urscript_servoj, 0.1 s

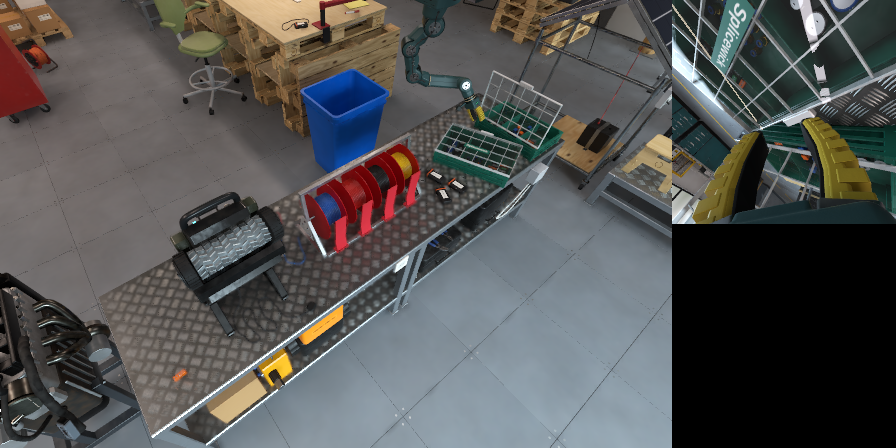R joints -50 -40 43 83 -21 -55 -26, 325 195 196, 57 22 -79, -82 17 -54, 41. Torso joints 518. Base. Camera 1233 -1569 1492, -49 37 -79, 61 80 0
servoj([-0.8771, -0.6960, 0.7576, 1.4479, -0.3713, -0.9521, -0.4622])
rq_move(141)
set_torso([0.518])
set_base([0.000, 0.000, 0.0000])

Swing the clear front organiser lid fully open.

servoj([-0.9606, -0.6662, 0.7142, 1.4075, -0.4915, -0.8792, -0.4579])
rq_move(144)
